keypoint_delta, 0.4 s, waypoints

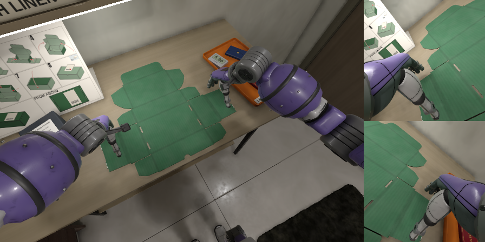R 130 552 408, 7 99 -12, -45 14 88, 96, tips 15 -12 123, 21 106 124, 4 106 125, -13 107 122. L -232 553 231, 6 99 -12, 45 -13 -88, 96, tips 15 12 123, 21 -106 124, 4 -106 125, -13 -107 122. Base. Camera 1500, -1 88 47, 100 1 0

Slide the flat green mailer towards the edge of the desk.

R491509505499500500499499501t500500500 L490508498500498498500500497 B500500500
